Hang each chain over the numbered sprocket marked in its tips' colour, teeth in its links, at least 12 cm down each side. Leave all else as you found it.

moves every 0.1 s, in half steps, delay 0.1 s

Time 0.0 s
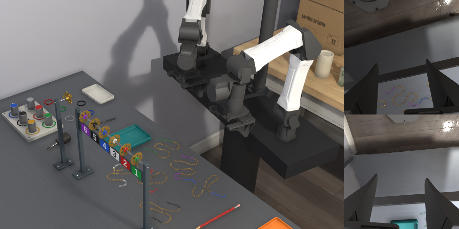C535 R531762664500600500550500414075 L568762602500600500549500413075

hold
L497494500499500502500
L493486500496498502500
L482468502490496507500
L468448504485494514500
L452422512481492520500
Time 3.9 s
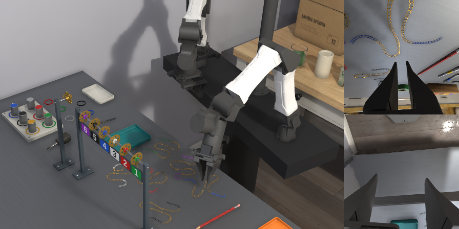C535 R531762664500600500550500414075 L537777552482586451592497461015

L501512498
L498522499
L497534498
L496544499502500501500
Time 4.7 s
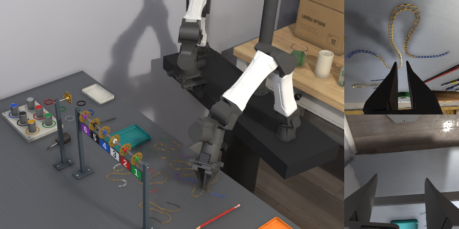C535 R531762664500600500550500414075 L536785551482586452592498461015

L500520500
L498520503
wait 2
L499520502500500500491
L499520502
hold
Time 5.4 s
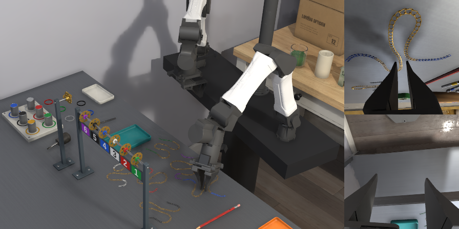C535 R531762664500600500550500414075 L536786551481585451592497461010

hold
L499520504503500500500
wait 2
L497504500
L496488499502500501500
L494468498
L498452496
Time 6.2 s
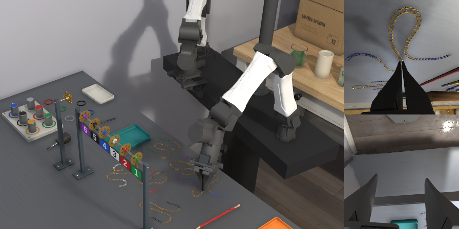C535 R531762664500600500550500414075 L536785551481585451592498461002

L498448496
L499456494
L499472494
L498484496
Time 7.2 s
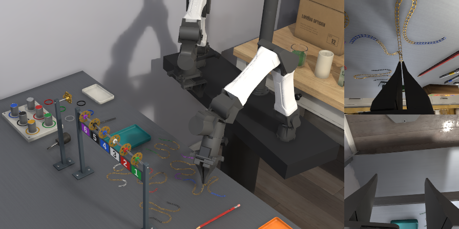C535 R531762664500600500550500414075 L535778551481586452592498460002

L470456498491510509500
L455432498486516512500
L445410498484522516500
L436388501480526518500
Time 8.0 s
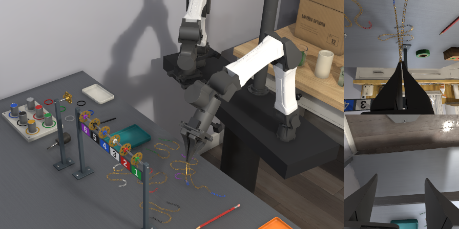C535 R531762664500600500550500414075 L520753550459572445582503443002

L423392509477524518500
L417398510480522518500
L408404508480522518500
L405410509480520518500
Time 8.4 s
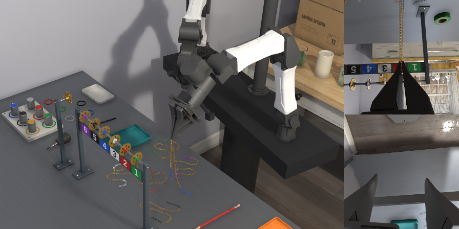C535 R531762664500600500550500414075 L507734552443559443572503431002

L409416511480520518500
L414422515481518516500
L421428518481516516500
L434440517485514514500
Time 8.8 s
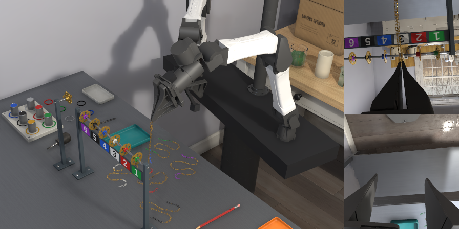C535 R531762664500600500550500414075 L492719553431546444564502423002

L448452515487512511500
L465466507491508509500
L479480505
L489490502
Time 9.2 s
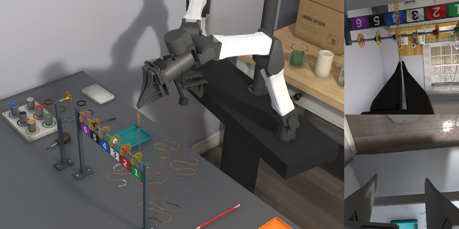C535 R531762664500600500550500414075 L483711556425538446558500419002

hold
hold
hold
hold
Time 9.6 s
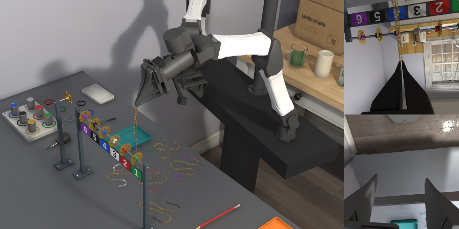C535 R531762664500600500550500414075 L482710556424537446558500419002

hold
hold
hold
hold
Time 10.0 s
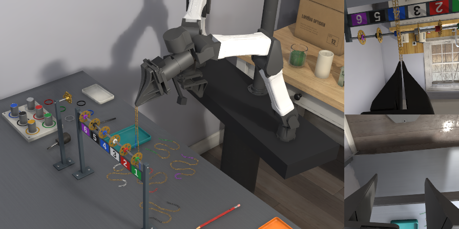C535 R531762664500600500550500414075 L482710556424537446558500419002

hold
hold
hold
hold
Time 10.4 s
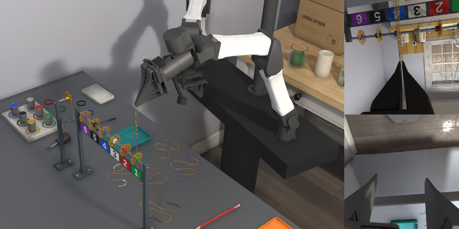C535 R531762664500600500550500414075 L482710556424537446558500419002

hold
hold
hold
hold
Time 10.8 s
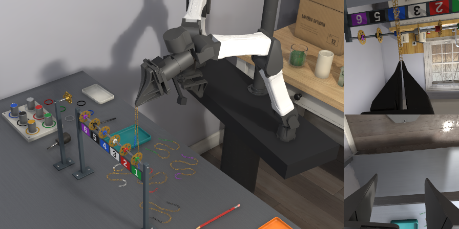C535 R531762664500600500550500414075 L482710556424537446558500419002

L491498499498502503500
L486496492495502507500
L474482484488502516500
L463466476483500524500
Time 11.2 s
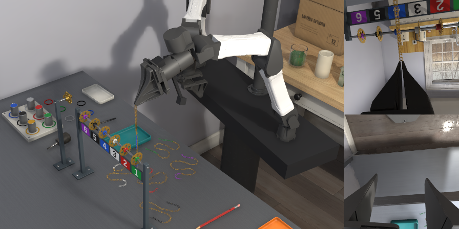C535 R531762664500600500550500414075 L481709555424535446558500418002

L459446468477500533500
L460428467474502540500
L467416467470502545500
L472416470469500544500
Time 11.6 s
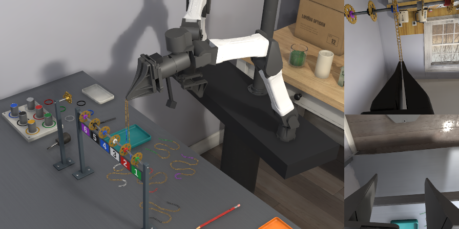C535 R531762664500600500550500414075 L475701551419514443557501418002

L475418473470500542500
L476424475472500539500
L471446472478500531500
L463470466484500523500
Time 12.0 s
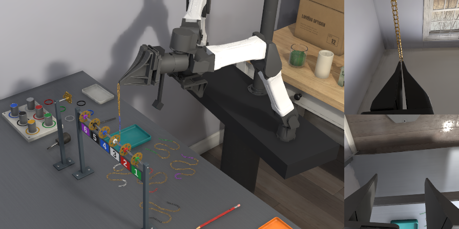C535 R531762664500600500550500414075 L470686546419483444557501418002

L458486463487500518500
L456496461488500516500
L463502466490500515500
L471508472
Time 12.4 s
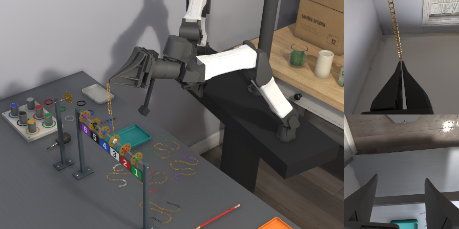C535 R531762664500600500550500414075 L464683540422469446557501418002

L484524481499500502500
L494540491506500495500
L500556500512500486500
L504578505516500477500
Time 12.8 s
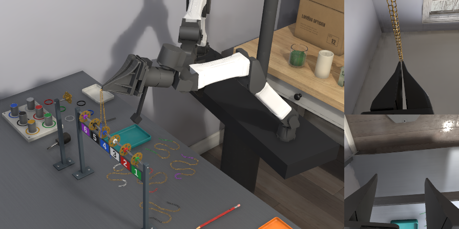C535 R531762664500600500550500414075 L460686537423467446557501418002

L514584512520498472500
L525574523520498472500
L530560534517500476500
L531546539515500479500
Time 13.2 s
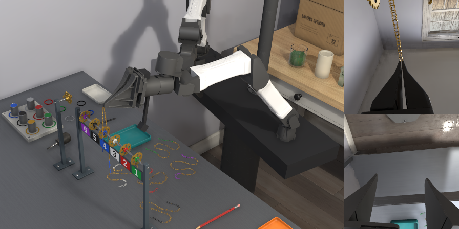C535 R531762664500600500550500414075 L461701539419485443557501418002

L525534537510500485500
L517528532507500490500
L507524522
L498522516
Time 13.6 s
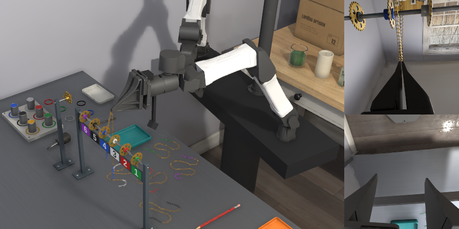C535 R531762664500600500550500414075 L465708545418497443557501418002

L497514510
L499504509
hold
hold
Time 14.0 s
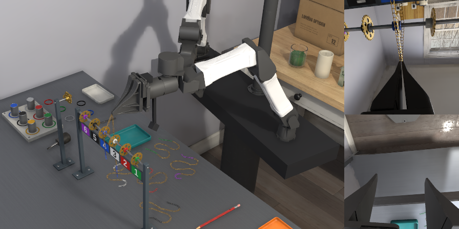C535 R531762664500600500550500414075 L465712547418500443557501418002

L500494503
hold
hold
hold
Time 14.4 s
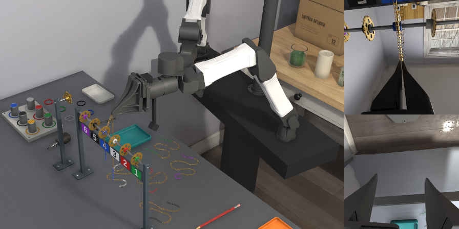C535 R531762664500600500550500414075 L465712547418500443557501418002

hold
hold
hold
hold
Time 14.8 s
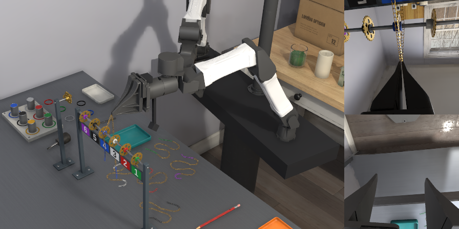C535 R531762664500600500550500414075 L465712547418500443557501418002

hold
hold
hold
hold
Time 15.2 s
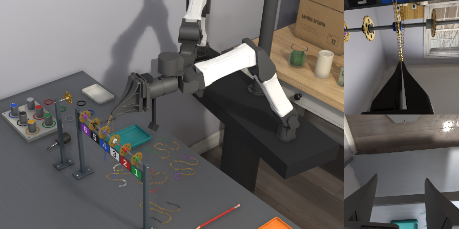C535 R531762664500600500550500414075 L465712547418500443557501418002

hold
hold
hold
L497498498
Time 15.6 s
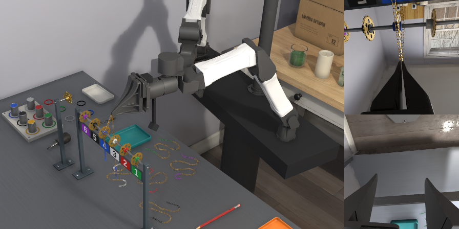C535 R531762664500600500550500414075 L465712547418500443557501418002

L493500493500498500500
L487502491500496500500
L482502487
L481506482501494498500
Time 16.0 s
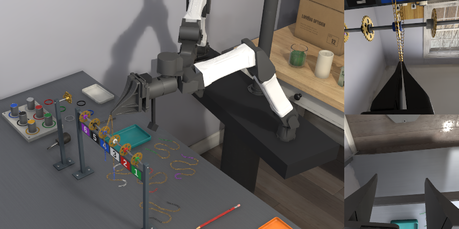C535 R531762664500600500550500414075 L464712546418500442558501418002

L477508484
L477512477501494498500
L475514480500494500500
L476516478500494500500
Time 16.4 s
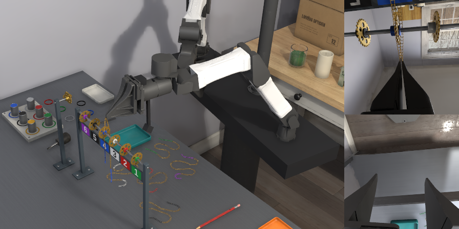C535 R531762664500600500550500414075 L461713543420500440560501420002

L479516478500494500500
L477518484500494500500
L478518482
L486518482
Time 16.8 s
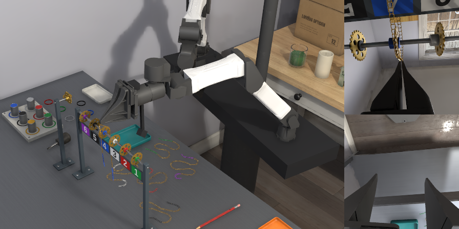C535 R531762664500600500550500414075 L457715540422501438562501422002

L487514491499498502500
hold
hold
hold
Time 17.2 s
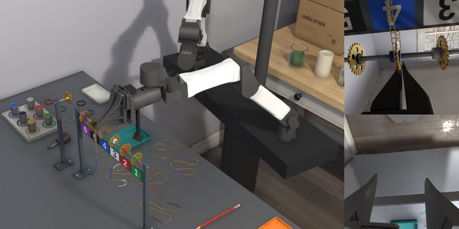C535 R531762664500600500550500414075 L455718538423501436564501423002

hold
hold
hold
hold
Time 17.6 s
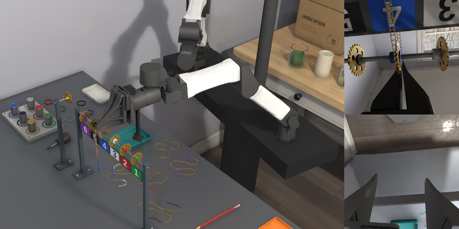C535 R531762664500600500550500414075 L455718538423501436564501423002

hold
hold
hold
hold
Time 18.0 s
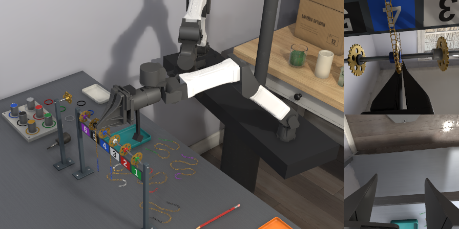C535 R531762664500600500550500414075 L455718538423501436564501423002

hold
hold
hold
hold
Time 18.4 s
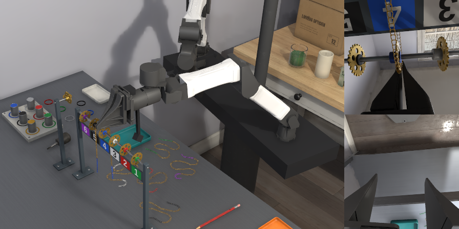C535 R531762664500600500550500414075 L455718538423501436564501423002

hold
hold
hold
hold
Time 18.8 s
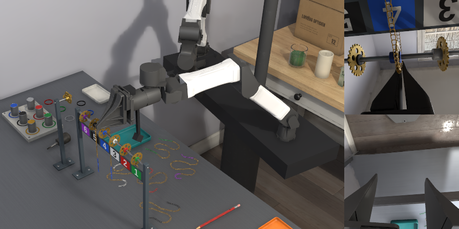C535 R531762664500600500550500414075 L455718538423501436564501423002

hold
hold
hold
L498500496499498502508
hold
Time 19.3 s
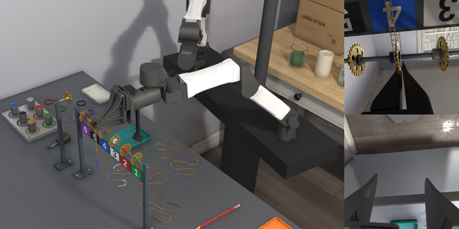C535 R531762664500600500550500414075 L455718538423501436564501423002

hold
L500498497
L500496500
L503492502
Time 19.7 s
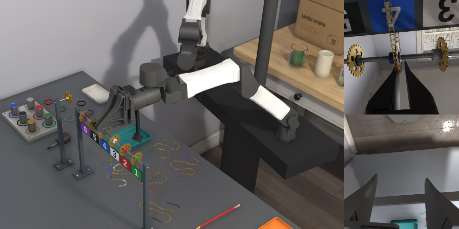C535 R531762664500600500550500414075 L455718538423500436564501423010

L509486509499500502500
L517478517
L527470527498500503500
L538470537
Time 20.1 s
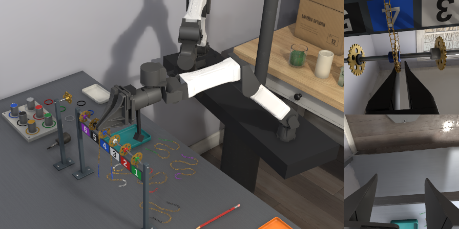C535 R531762664500600500550500414075 L456717539423501436564501423010

L546482545502500501500
L552512547507500493500
L550546543517500483505
L542588535528500471500
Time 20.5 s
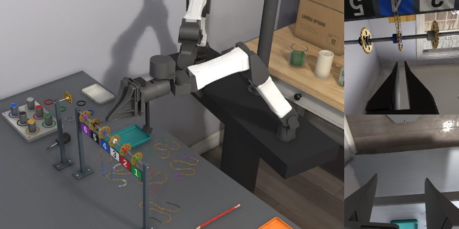C535 R531762664500600500550500414075 L463715546423501436564501423010

L535620527538498461500
L540638523545494454500
L548642529549492452500
L559634535550488450500
